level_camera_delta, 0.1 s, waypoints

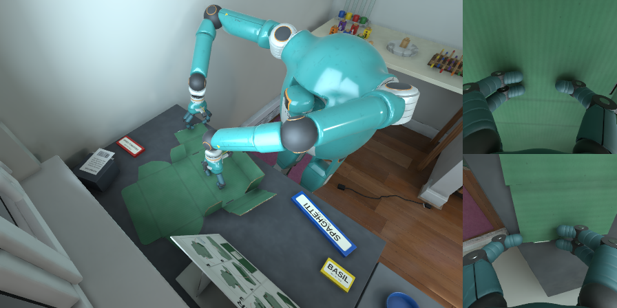R -158 833 873, -9 99 -6, -84 -11 -54, 48, tips 0 -34 130, 12 31 131, -12 31 131. L -63 835 562, -3 100 0, 54 1 -84, 45, tips 0 31 129, 12 -31 130, -12 -29 131. Base. Camera 838, 0 77 64, 100 -1 0

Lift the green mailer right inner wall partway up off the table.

R497499498499500501496t500503500i500499500m500500500 L501518501499500499511t500502502i500482507m500501500 B500500500
